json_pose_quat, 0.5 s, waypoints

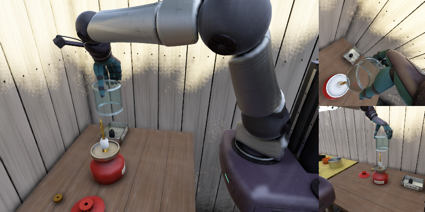R 554 -134 1202, 0 -1 -100, 12 -99 1, 95, tips 15 -11 123, 21 98 125, 4 98 125, -12 93 122, -28 95 107. Base. Camera 311 483 1457, 8 -88 -46, -100 -9 1
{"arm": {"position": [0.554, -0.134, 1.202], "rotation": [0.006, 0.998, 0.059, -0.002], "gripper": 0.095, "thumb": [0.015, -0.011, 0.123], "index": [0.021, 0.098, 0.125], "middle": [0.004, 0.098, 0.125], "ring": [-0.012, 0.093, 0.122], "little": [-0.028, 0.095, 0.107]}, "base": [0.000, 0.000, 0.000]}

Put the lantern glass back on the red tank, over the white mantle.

{"arm": {"position": [0.580, -0.103, 1.193], "rotation": [0.002, 0.996, 0.089, 0.000], "gripper": 0.080, "thumb": [0.015, 0.003, 0.126], "index": [0.020, 0.087, 0.127], "middle": [0.004, 0.094, 0.125], "ring": [-0.012, 0.091, 0.122]}}
